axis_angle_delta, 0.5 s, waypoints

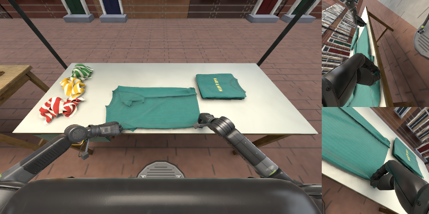R 368 -246 817, 0 0 -100, 100 0 0, 0, tips 15 38 126, 23 53 126, 5 53 126, -12 47 122, -27 49 109. L 319 259 815, 38 0 -93, -16 99 -7, 1, tips 15 -36 125, 22 -52 126, 2 -51 126, -13 -47 122, -28 -49 109. Base. Head 0 54. Camera 65 1 1434, 58 0 -81, 0 -100 0

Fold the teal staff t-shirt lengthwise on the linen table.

right position: 0.0 0.0 0.7; rotation: 0.19 0.98 0.07 0.1; thumb: 0.3 3.8 -1.8; index: -0.4 -2.1 -0.9; middle: 0.0 -1.0 -0.6; ring: 0.0 0.0 0.0; little: 0.0 0.0 0.0
left position: -2.0 -0.6 1.2; rotation: -0.95 0.09 0.31 0.1; gripper: 0.0; thumb: 0.4 -3.4 -1.6; index: -0.3 2.1 -1.0; middle: 0.3 1.1 -0.6; ring: 0.0 0.0 0.0; little: 0.0 -0.1 0.0
base: 0.0 0.0 0.0
head: -0.1 0.0
